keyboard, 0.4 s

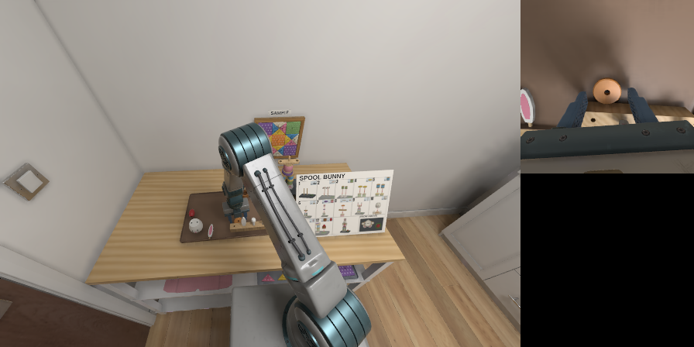R -105 770 479, 1 100 0, 97 -1 26, 58. Base. Camera 1562, 0 70 72, 100 0 0

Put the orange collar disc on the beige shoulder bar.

> f10
